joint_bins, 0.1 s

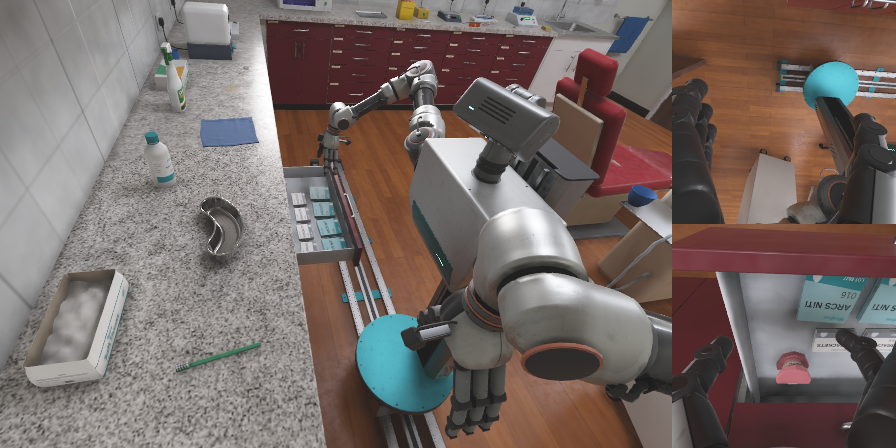R joints 55 116 -89 115 94 -44 -100, 283 -707 132, 22 2 -97, -12 99 0, 96, tips 0 -58 145, 23 103 129, 0 56 146, -23 103 129. L joints 13 127 10 110 -48 98 -68, 334 399 528, 0 0 -100, 0 -100 0, 126, tips 0 76 145, 23 -74 147, 0 -74 147, -23 -74 147. Torso joints 619. Base. Camera 569 558 979, -21 -70 -69, -97 20 10

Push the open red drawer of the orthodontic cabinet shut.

128 137 121 132 131 134 119 194 128 128 128 128 128 128 128 128 128 128 128 128 128 128 128 128 128 128 128 255 128 128 128 128 128 128 128 128 128 128 128 128 128 128 128 128
